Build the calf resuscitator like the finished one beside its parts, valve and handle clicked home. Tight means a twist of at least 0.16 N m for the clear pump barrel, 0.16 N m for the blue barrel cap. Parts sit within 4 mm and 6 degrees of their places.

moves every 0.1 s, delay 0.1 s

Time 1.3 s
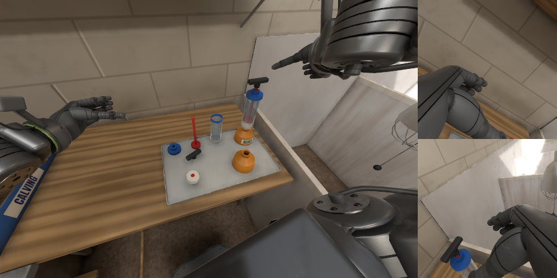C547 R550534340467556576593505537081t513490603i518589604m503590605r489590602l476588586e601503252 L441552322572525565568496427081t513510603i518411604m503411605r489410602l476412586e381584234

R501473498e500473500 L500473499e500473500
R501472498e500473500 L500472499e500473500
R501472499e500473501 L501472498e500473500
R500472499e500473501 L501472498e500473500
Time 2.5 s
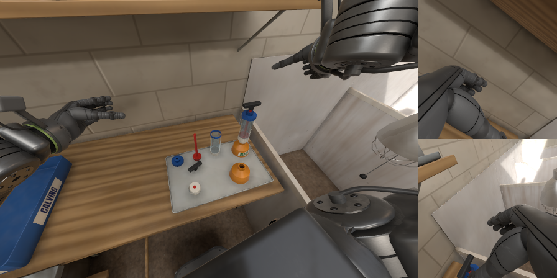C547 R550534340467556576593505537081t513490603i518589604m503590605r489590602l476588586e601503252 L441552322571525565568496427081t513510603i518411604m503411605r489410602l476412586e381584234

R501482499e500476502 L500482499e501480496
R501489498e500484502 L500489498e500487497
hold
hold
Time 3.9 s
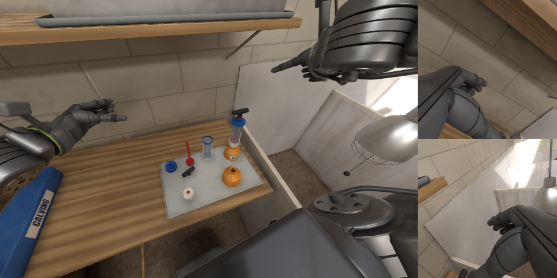C547 R552535340468557576593504537081t513490603i518589604m503590605r489590602l476588586e608503251 L442554322572525565568495427081t513510603i518411604m503411605r489410602l476412586e387585239

B493454434
B493457438
B495463446
B496472459
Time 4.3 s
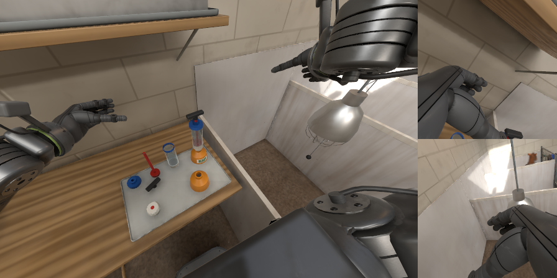C547 R551536340467556576593506537081t513490603i518589604m503590605r489590602l476588586e599503250 L441553321571526565568496427081t513510603i518411604m503411605r489410602l476412586e379585231

B498485477
hold
hold
hold
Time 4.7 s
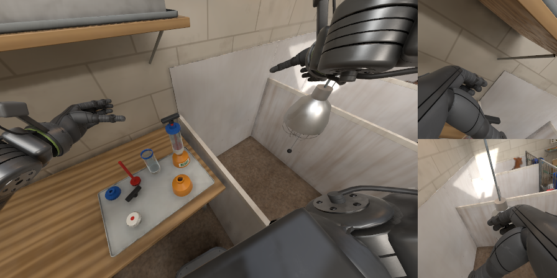C547 R550536340467556576593505537081t513490603i518589604m503590605r489590602l476588586e599502252 L440553321571526565568496427081t513510603i518411604m503411605r489410602l476412586e379585232

L501499499
hold
hold
hold
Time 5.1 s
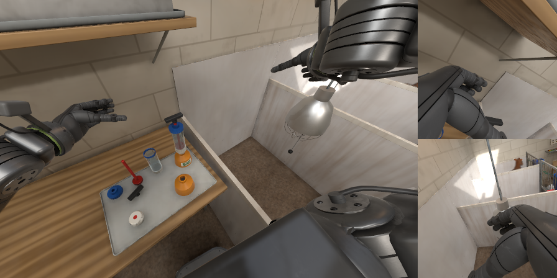C547 R551535340467556576593505537081t513490603i518589604m503590605r489590602l476588586e602503252 L441553322572525565568496427081t513510603i518411604m503411605r489410602l476412586e382585233

hold
hold
R498499498
hold
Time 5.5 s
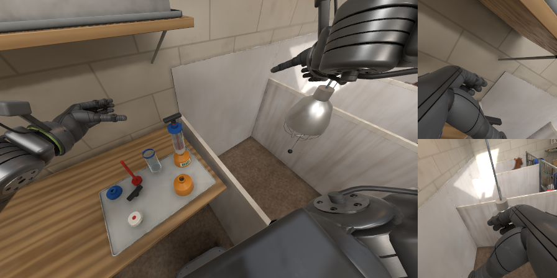C547 R551535340467556576593505537081t513490603i518589604m503590605r489590602l476588586e601503252 L441553322571525565568496427081t513510603i518411604m503411605r489410602l476412586e381585233

hold
hold
R500500499
R497503500499499503500
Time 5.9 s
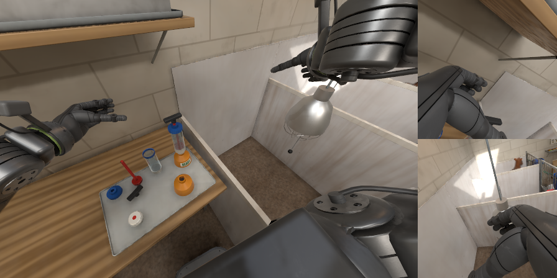C547 R551535340467556576593505537081t513490603i518589604m503590605r489590602l476588586e601503252 L441553322571525565568496427081t513510603i518411604m503411605r489410602l476412586e381585233

R493510502496498509500
R487519505493497517500e509510516
R480528507489495526500e512515522
R472536508485495534500e516522530
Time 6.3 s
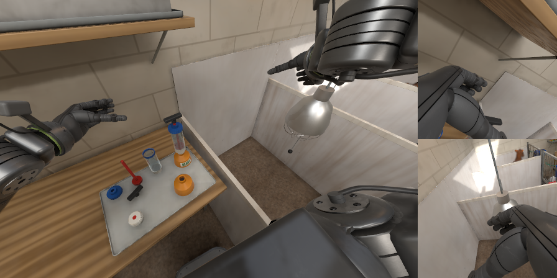C547 R548538341461556573591514538081t513490603i518589604m503590605r489590602l476588586e603504255 L441553322572525565568496427081t513510603i518411604m503411605r489410602l476412586e382585233

R464541507481495543500e519531538
R455545506476496550500e521539544
R448545503470498558500e520549548
R442543500464501564500e517559551
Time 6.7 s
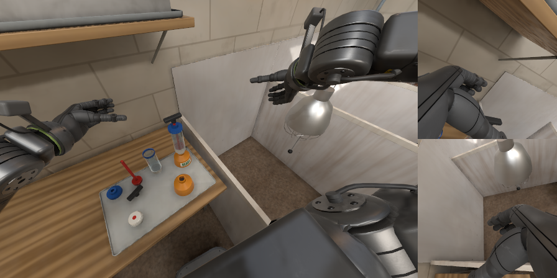C547 R536551344434545560572559535081t513490603i518589604m503590605r489590602l476588586e608513266 L441553322571525565568496427081t513510603i518411604m503411605r489410602l476412586e381585233

R438539498457506569500e515569551
R437533498450510573500e508581551
R440529499443514574500
R444527503436517574500
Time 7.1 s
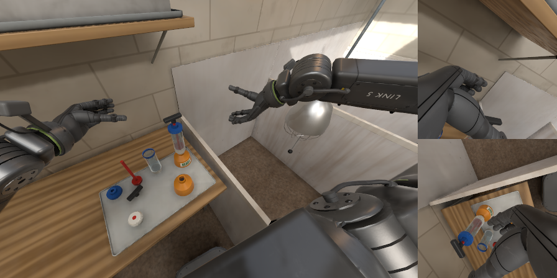C547 R516564344415509551507600495081t513490603i518589604m503590605r489590602l476588586e613534283 L441553322571525565568496427081t513510603i518411604m503411605r489410602l476412586e381585233

R450528508429520573500
R455534512423522571500
R459544514418523567500
R462557512415524562500
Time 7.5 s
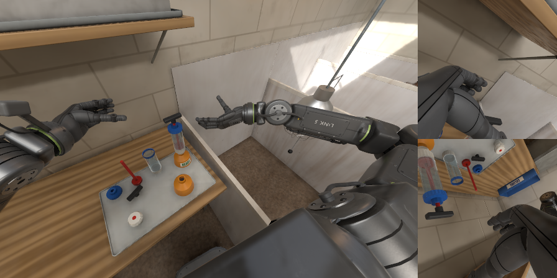C547 R497574348435491575426528439081t513490603i518589604m503590605r489590602l476588586e607575295 L441553322571526565568496427081t513510603i518411604m503411605r489410602l476412586e381585233

R462570507413523557500
R460581496413523552500e445593477
R456588483414522546500e441584469
R452590468417521540500e439572463
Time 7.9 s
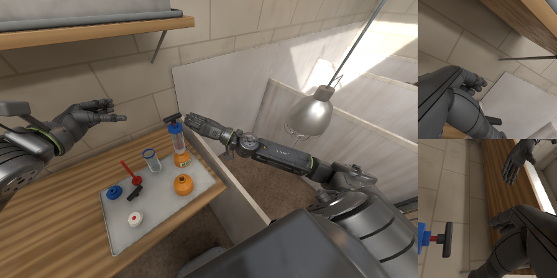C547 R487595351449528581426438475081t513490603i518589604m503590605r489590602l476588586e595600292 L441553321571526565568496427081t513510603i518411604m503411605r489410602l476412586e381585233

R449587454421519534500e438561459
R447579442426517528500e439550457
R447567433432515523500e442539458
R449554430439512518500e446529460
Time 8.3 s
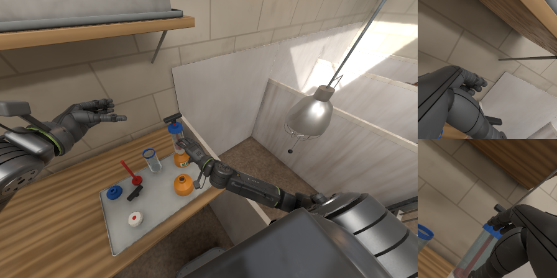C547 R470625338443567547462428558081t513490603i518589604m503590605r489590602l476588586e575622279 L441553322571525565568496427081t513510603i518411604m503411605r489410602l476412586e382585233

R453540431447510513500e452521464
R460529436455507510500e458514468
R467519445463505507500e466510474
R475512456472503505500e474506481
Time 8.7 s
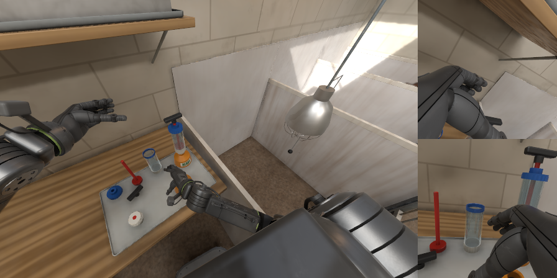C547 R454641315433574507482474595081t513490603i518589604m503590605r489590602l476588586e559631266 L441553322571525565568496427081t513510603i518411604m503411605r489410602l476412586e382585233

R484506469481502503500e482503488
R492502482
hold
R500500498499500500500
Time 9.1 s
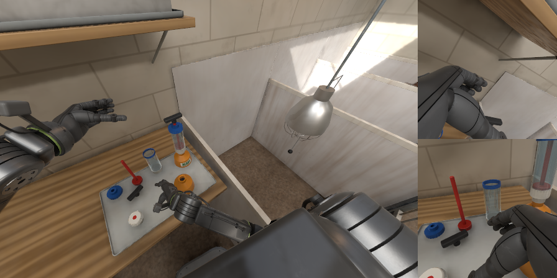C547 R447644302429570491486499599081t513490603i518589604m503590605r489590602l476588586e552632261 L441553322572525565568496427081t513510603i518411604m503411605r489410602l476412586e382585233

hold
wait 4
R502499499
R503498499
hold
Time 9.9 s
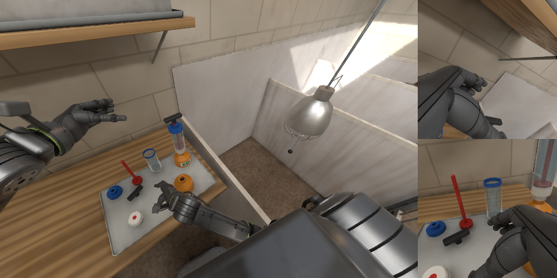C547 R446644302429570490486500599081t513490603i518589604m503590605r489590602l476588586e551632261 L441553322572525565568496427081t513510603i518411604m503411605r489410602l476412586e382585233

hold
hold
R493505495500500498500t500503501i500497501m500497500r500497500l500498501e493500505
R485511490501500495500t500506502m500498500r500495500l500497502e484500508
R473520484501501491500t500523504i500488503m500493501e470501504
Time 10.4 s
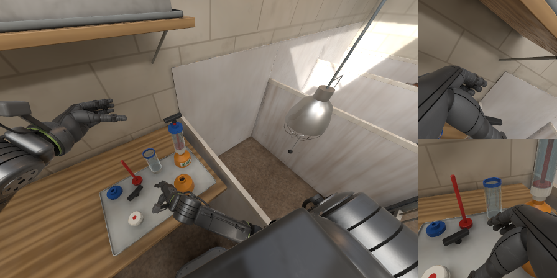C547 R445645301430571490486500599081t513491604i518587605m503588605r490588602l476587586e550632262 L441553322571525565568496427081t513510603i518411604m503411605r489410602l476412586e382585233

R465526479502501488500t500502501i500498501m500499500e459500496
R460529477502502487500t500517502i500491502m500494501e452498495
R461528476502501487500t500491498i500504499m500500499e454495502
R468522480501501490500t500506501i500497501m500497500e462493511
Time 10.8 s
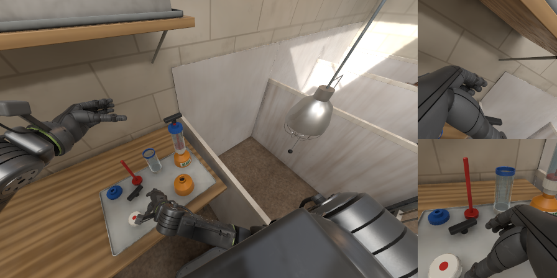C547 R434654295440580492488500599063t512506607i518579607m503583606r490585602l476585587e536632261 L441553322571525565568496427081t513510603i518411604m503411605r489410602l476412586e382585233

R478517486501501492500t501517500i500492501m500495500e471493515
R488510492t500492498i500503499m500502500e483495512
hold
hold
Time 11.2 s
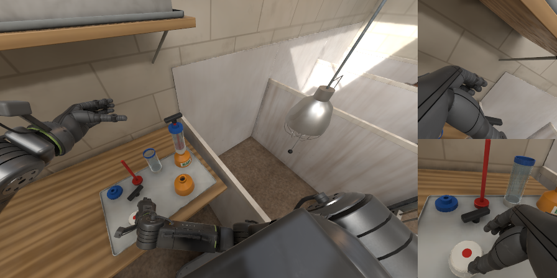C547 R427660291447584494489500599055t513511607i518576607m503581606r490585602l476585587e529630264 L441554322571525565568496427081t513510603i518411604m503411605r489410602l476412586e382585233

Ri500503499
hold
hold
R497505500t500501500i500499500r500497500l500497501e496498508
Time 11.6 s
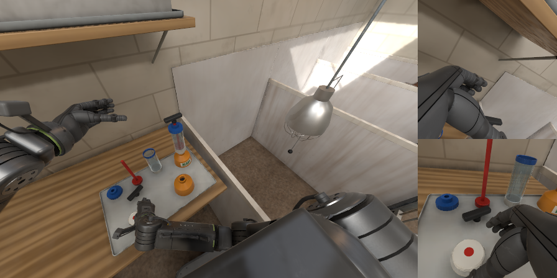C547 R426660290447585494489500599078t512494604i518584605m503585605r490585602l476585587e528630265 L441553322572525565568496427081t513510603i518411604m503411605r489410602l476412586e382585233

R493511500500499500500t501514502i500493501m500497500e493496514
R491516500t500502500i500498500m500498500r500498500l500499500e489494518
R490518499t500509501i500496501m500497500e488493518
R491517498t501525499i499487501m500493500e487493517
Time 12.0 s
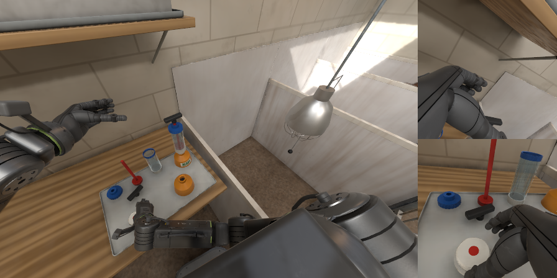C547 R424664290447585493488500599068t513501605i518580606m503583605r490582602l476582588e527629268 L441553322571525565568496427081t513510603i518411604m503411605r489410602l476412586e382585233

R492515498t500503500i500498500m500498500l500500501e487493516
R495510499t500488499i500506499m500501500e490494511
Rt499482498i500509498m500503500e494497506
Rt500490498
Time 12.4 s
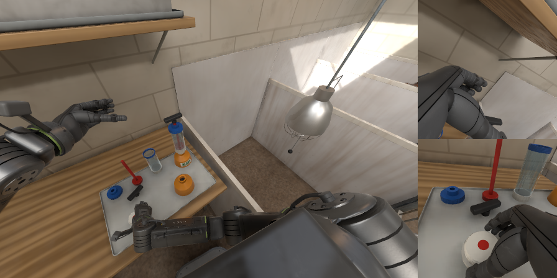C547 R421669290447585493488500599065t513502606i517579606m503580605r490582602l476583589e523627273 L441553322571525565568496427081t513510603i518411604m503411605r489410602l476412586e382585233

R501500500t500497499
hold
Rt500501500
Rt500506500i500493500m500495500r500495500l500498501
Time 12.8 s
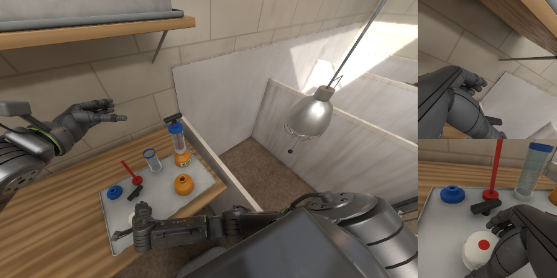C547 R421669290447585493488500599072t513496604i517582605m503581605r490582602l476582589e523627274 L441553322572525565568496427081t513510603i518411604m503411605r489410602l476412586e382585233

hold
Rt500505500i500494500m500495500r500495500l500497501
Rt500505500i500494500m500495500r500495500l500496502
Rt500505500i500493500m500495500r500495500
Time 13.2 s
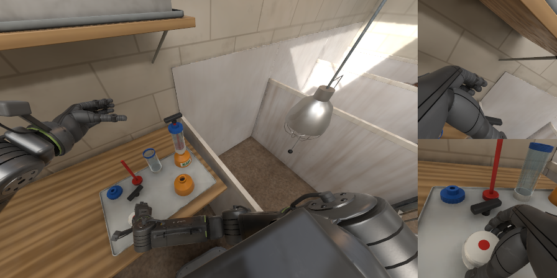C547 R421669290447585493488500599060t513503604i517575605m503576605r490577602l477579590e523626274 L441553322572525565568496427081t513510603i518411604m503411605r489410602l476412586e382585233

Rt500505500i500494500m500495500r500495500l500494501
Rt500505500i500494500m500499500r500495500l500493501
Rt499500500r500495500l500494500
Rt500511500i500495500m500497499r500494500l500494500
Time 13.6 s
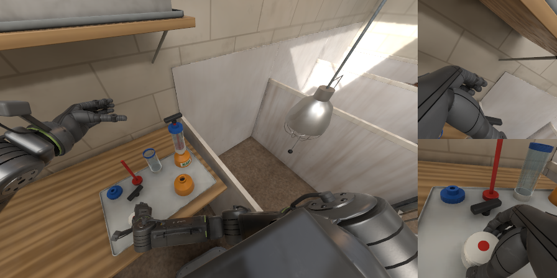C547 R421669290447585493488500599052t513506604i517568605m503573606r490570602l477571592e523626274 L441553322572525565568496427081t513510603i518411604m503411605r489410602l476412586e382585233

Rt502532494i500486498m500491498
Rt504549483i500476494m500486497l500498500
Rt504549480i499473493m500485497r500492499
R501494500t504549478i499469491m501481496l500499500e498498505
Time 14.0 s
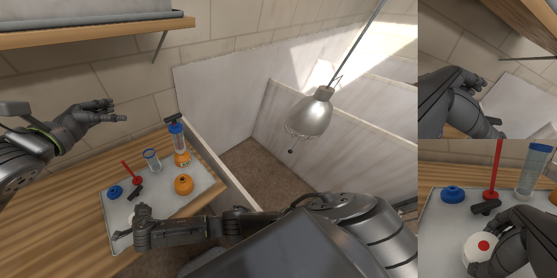C547 R421669290447585493488500599046t514511604i518567605m503572605r489567602l477567592e523627274 L441553322572525565568496427081t513510603i518411604m503411605r489410602l476412586e382585233

R501485500m501480496l500496500e498496512
R502474500t504549477i500468490r501492498e498493521
R503467501t503544483i499473493m501483497r501493499e499492524
R512464508t502540486i498476494m500484497r501494499
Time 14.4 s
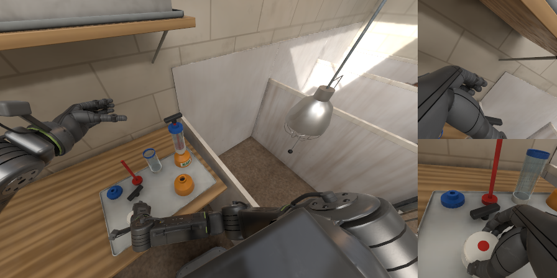C547 R421663290447585493488500599045t514510605i520566605m504571605r489565602l477563592e523625279 L441553322572525565568496427081t513510603i518411604m503411605r489410602l476412586e382585233

R525465520t503545482i497474492m500483496r501493499
R538466532t503549478i498471491m500482496
R547467540501501501500t504550476i499470490r501492499
R552467544e549492531
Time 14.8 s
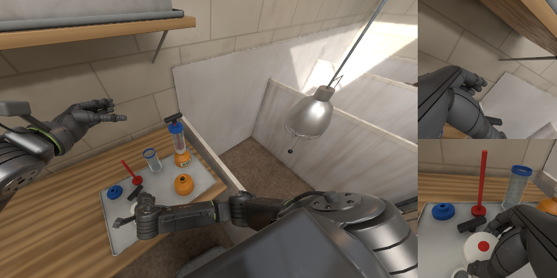C547 R431651299447585493488500599045t514510605i517566605m502571605r489565602l477563592e533624287 L441553322572525565568496427081t513510603i518411604m503411605r489410602l476412586e382585233

R554469545m502481495e551488532
R555474547500500501500t503550477e554484530
R557482548e558482525
R556493548500500501500e559480519
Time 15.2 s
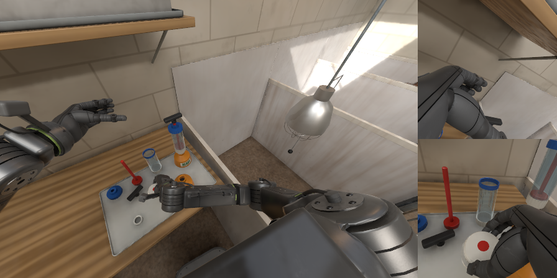C547 R449643314446584494488500599045t514510605i519566605m504571605r489565602l477563592e550620297 L441553321572525565568496427081t513510603i518411604m503411605r489410602l476412586e382585233

R554502545e556480514
R546508538e547482508
R536510529e535485505
R523508519
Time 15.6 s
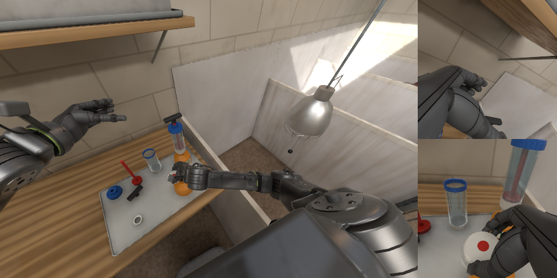C547 R463644326446584494488500599045t514510605i519566605m504571605r489565602l477563592e564615300 L441553321572525565568496427081t513510603i518411604m503411605r489410602l476412586e381585233

R512504510t501545483i497474493m500483497r501493499
Rt500538488i497478495m500486498r501494499
Rm500486497
hold
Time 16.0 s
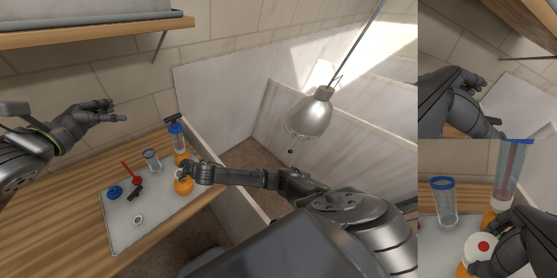C547 R467645330446584494488500599046t514510605i517566605m503571606r489565602l477563592e570612300 L441553321572525565568496427081t513510603i518411604m503411605r489410602l476412586e382585233

hold
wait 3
R500500498
hold
hold
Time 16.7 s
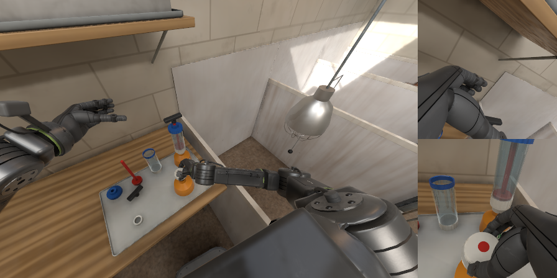C547 R467645330446584494488500599046t514510605i517566605m503571605r489565602l477563592e569612300 L441553321572525565568496427081t513510603i518411604m503411605r489410602l476412586e382585233

hold
hold
R500501501500500499500
R500503502499500498500
R500505502
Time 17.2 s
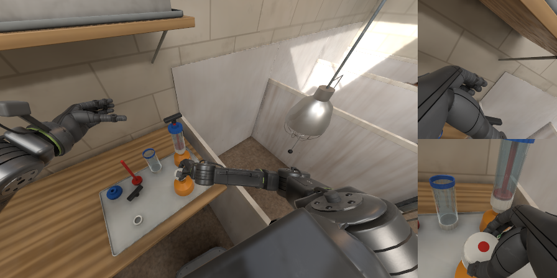C547 R467646330446584494488500599046t514510605i517566605m503571605r489565602l477563592e569612300 L441553321572525565568496427081t513510603i518411604m503411605r489410602l476412586e382585233

R500505501499500498500
R500506500
R500506500
R500507499t499539487
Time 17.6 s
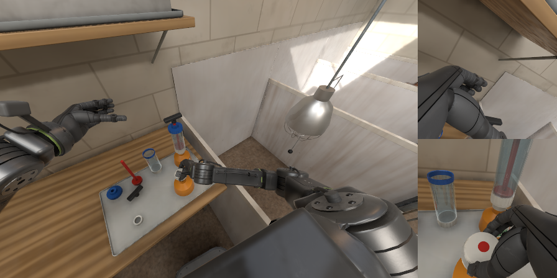C547 R467648331448585493488501599046t514510605i517566605m503571605r489565602l477563592e568613301 L441553321572525565568496427081t513510603i518411604m503411605r489410602l476412586e382585233

R500507499
R501507499
R501507500t501539488
R501506500i500479495r501494499
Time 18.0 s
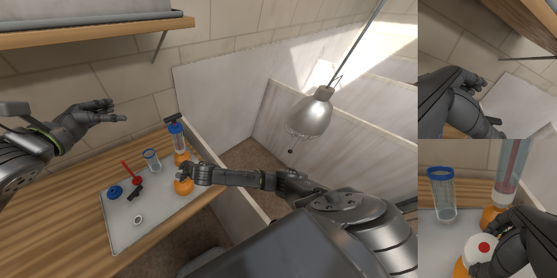C547 R467651331448585493488501599046t511509604i517565605m503570605r489566602l477563592e568613300 L441553322571525565568496427081t513510603i518411604m503411605r489410602l476412586e382585233

R501506500t502539488
R501507499t502542486i500477494m501486497
R501509499t503546483i499475493m500484497r501493499
R500511499t503550479i499472491m500483496
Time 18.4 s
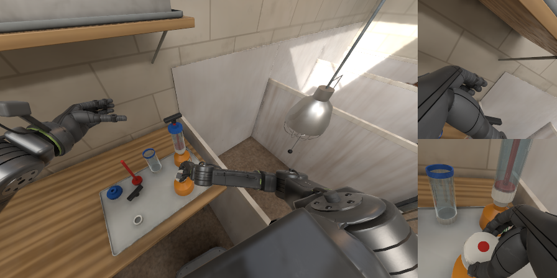C547 R467652331448585493488501599046t513509604i518565605m504570605r490565602l477563592e568614300 L441553322571525565568496427081t513510603i518411604m503411605r489410602l476412586e381585233

R500513500t503551477i499471491m500482496r501492499
R500515500t505551477r500493499
R500517500
R499500500r500493498
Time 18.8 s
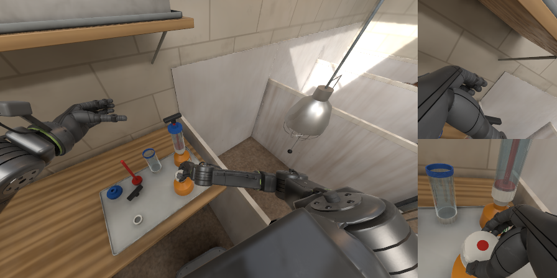C547 R466653332447585493488501599045t516510604i521565605m504570605r490563602l477563592e567614300 L441553322571525565568496427081t513510603i518411604m503411605r489410602l476412586e381586234

Rr500493498
hold
hold
hold
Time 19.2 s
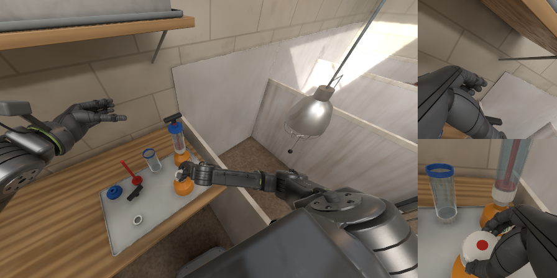C547 R467652331448585492488502599045t517510604i520566606m504570605r488561602l477563592e568614299 L441553322572525565568495427081t513510603i518411604m503411605r489410602l476412586e382585233

hold
R501499499500500500500
hold
hold
